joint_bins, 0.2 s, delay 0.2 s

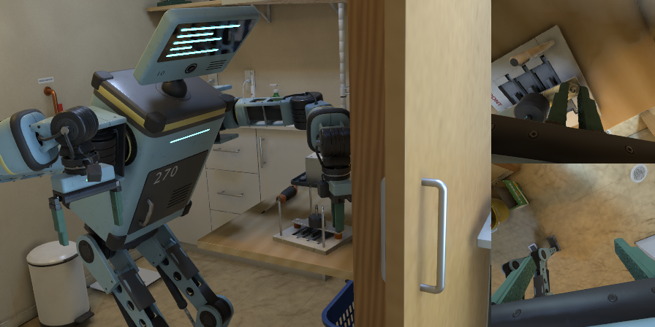R joints 108 104 -56 129 106 -104 39, 295 -467 172, 0 0 -100, -19 -98 0, 110. L joints 125 7 -99 64 -83 85 -83, 600 24 49, 0 1 -100, 65 -76 -1, 14. Torso joints 355. Base. Camera 1112 -1091 542, -55 79 -26, 83 55 -7

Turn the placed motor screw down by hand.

128 128 128 128 128 128 128 255 129 128 126 129 129 127 215 33 128 128 128 128
